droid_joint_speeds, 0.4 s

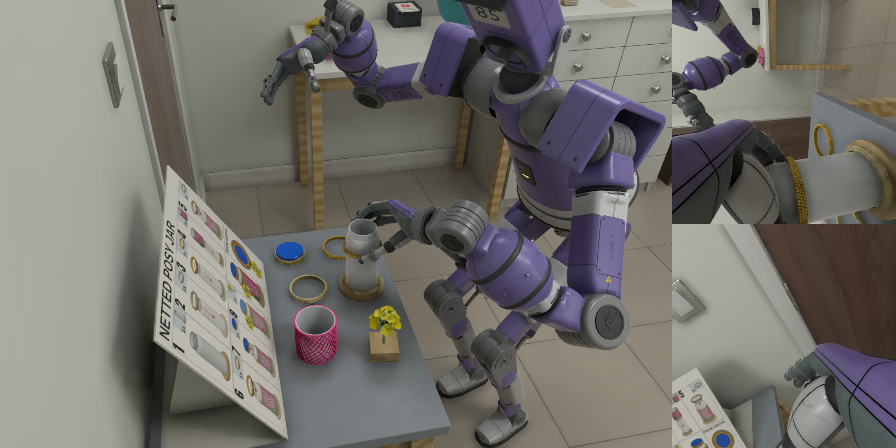R joints 52 60 28 132 -107 91 -81, 473 -299 1062, 47 72 -51, 73 -64 -23, 96, tips 15 -12 123, 21 106 124, 4 106 125, -13 107 122. L joints 60 37 -20 127 80 -67 -86, 484 47 895, 71 -41 -58, 47 88 -5, 70, tips 14 -2 124, 21 -90 125, 4 -86 125, -12 -82 122. Torso joints 303. Camera 933 779 1588, -37 -70 -60, -88 47 0

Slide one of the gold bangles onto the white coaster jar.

[0.00, 0.00, 0.00, 0.00, 0.00, 0.00, 0.00, 0.00, 0.000, 0.000, 0.000, 0.000, 0.000, 0.000, 0.000, 0.000, 0.000, 0.000, 0.000, 0.000, -0.37, -0.01, -0.08, -0.18, -0.06, 0.26, -0.46, 0.30, 0.000, 0.000, 0.000, 0.000, 0.000, 0.000, 0.000, 0.000, 0.000, 0.000, 0.000, 0.000, 0.000]
